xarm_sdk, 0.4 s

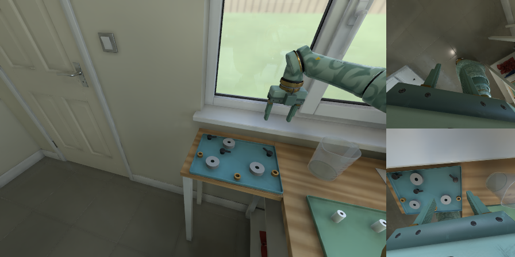R 512 -550 210, 0 0 -100, -53 -85 0, 74. L 402 404 226, 0 0 -100, -1 -100 0, 46. Base. Head -24 37. Camera 169 -34 552, 73 -33 -60, -41 -91 0
right.set_servo_cartesian([511.6, -550.2, 209.8, -179.8, 0.0, -31.8])
right.set_gripper_position(569)
left.set_servo_cartesian([402.1, 403.9, 225.9, -179.8, -0.2, -0.3])
left.set_gripper_position(354)
base.move(0.0, 0.0, 0.0)
head.move(-24.1, 37.1)

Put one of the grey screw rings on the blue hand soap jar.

right.set_servo_cartesian([510.6, -551.2, 209.8, -179.6, -0.1, -31.9])
left.set_servo_cartesian([401.2, 402.9, 226.6, -179.7, -0.3, -0.3])
base.move(24.6, 28.9, 4.6)
head.move(-24.0, 37.1)
